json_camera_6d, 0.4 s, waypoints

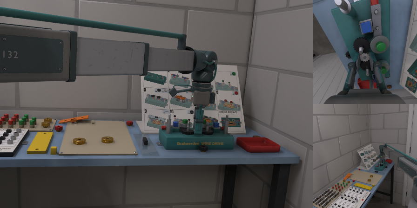R 140 83 1087, -6 98 19, -1 -19 98, 25. Base. Camera 331, 6 -98 -19
{"arm": {"position": [0.140, 0.083, 1.087], "rotation": [-0.998, -0.058, -0.022, -0.010, -0.189, 0.982], "gripper": 0.025}, "base": [0.000, 0.000, 0.000]}

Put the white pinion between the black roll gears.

{"arm": {"position": [0.139, 0.087, 1.086], "rotation": [-0.998, -0.061, -0.009, 0.003, -0.189, 0.982], "gripper": 0.019}, "base": [-0.001, 0.000, 0.000]}
